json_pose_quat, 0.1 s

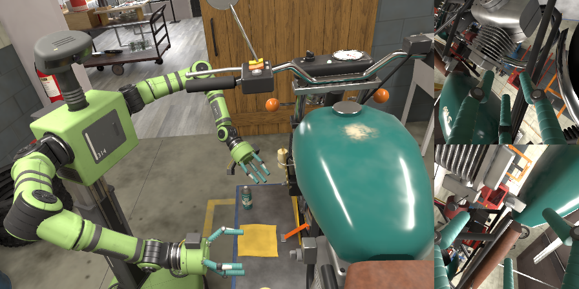R 700 -188 1091, 93 36 -4, -31 85 43, 102. L 606 192 1004, 79 -49 -38, -5 56 -83, 42. Camera 922 -579 1714, -44 71 -55, 89 44 -14
{"right": {"position": [0.700, -0.188, 1.091], "rotation": [0.637, 0.028, 0.719, 0.276], "gripper": 0.102}, "left": {"position": [0.606, 0.192, 1.004], "rotation": [0.375, -0.225, 0.799, -0.413], "gripper": 0.042}}

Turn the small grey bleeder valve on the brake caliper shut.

{"right": {"position": [0.700, -0.188, 1.092], "rotation": [0.638, 0.028, 0.718, 0.275]}, "left": {"position": [0.604, 0.225, 0.953], "rotation": [0.449, -0.286, 0.755, -0.384]}}
